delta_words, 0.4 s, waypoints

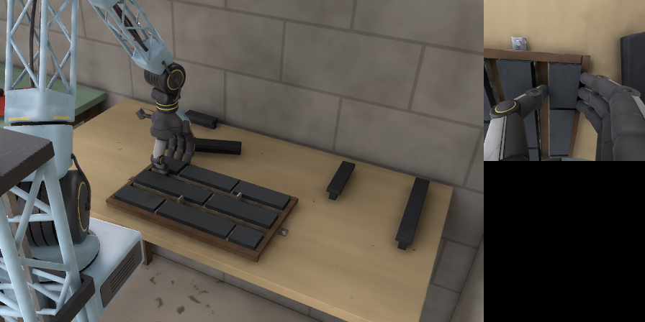R -186 792 1214, 1 100 4, 44 -4 90, 53, tips 0 -40 176, 30 37 178, 0 36 178, -30 35 178. Base. Camera 836, 1 54 84, 100 -2 0

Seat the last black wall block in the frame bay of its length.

R right 0 tipaway 0 open 13t500494500i500506500m500507500r500509500 B500500500
